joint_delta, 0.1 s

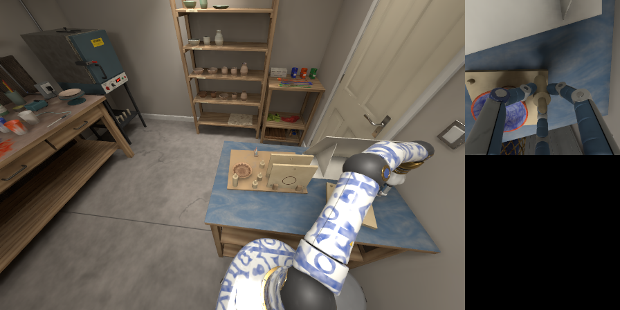R joints 26 61 -45 56 39 70 72, 499 -456 91, 4 -9 -100, -71 -71 3, 22, tips 0 -19 146, 14 8 146, -18 10 146. Torso joints 554. Base. Camera 21 161 720, 70 9 -71, 12 -99 0

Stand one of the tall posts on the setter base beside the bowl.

R499503503510502489497485t499516492i483490490m519485488 B500500500
